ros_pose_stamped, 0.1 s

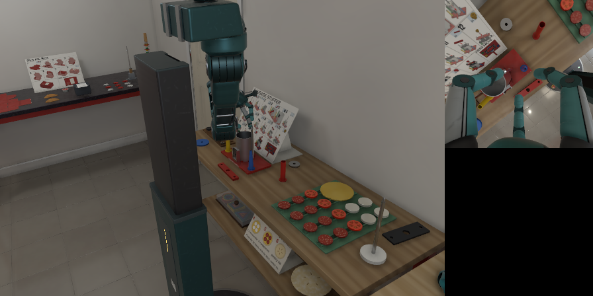R 373 373 250, 29 -22 -93, -91 -37 -20, 61, tips 0 -40 152, 33 19 151, -33 19 152. Base. Camera -398 -912 906, 39 79 -46, 88 -47 -5
pose: {position: {x: 0.3731, y: 0.3733, z: 0.2502}, orientation: {x: 0.807, y: -0.561, z: 0.187, w: 0.006}}
gripper: {position: 0.0613}
thumb: {thumb_x: 0.0000, thumb_y: -0.0398, thumb_z: 0.1515}
index: {index_x: 0.0334, index_y: 0.0193, index_z: 0.1515}
middle: {middle_x: -0.0334, middle_y: 0.0193, middle_z: 0.1518}
base: {forward: 0.0000, left: 0.0000, turn_left: 0.000}

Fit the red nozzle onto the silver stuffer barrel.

pose: {position: {x: 0.3723, y: 0.3374, z: 0.2403}, orientation: {x: 0.836, y: -0.471, z: 0.282, w: 0.017}}
gripper: {position: 0.0696}
thumb: {thumb_x: 0.0000, thumb_y: -0.0433, thumb_z: 0.1522}
index: {index_x: 0.0376, index_y: 0.0218, index_z: 0.1520}
middle: {middle_x: -0.0376, middle_y: 0.0218, middle_z: 0.1523}
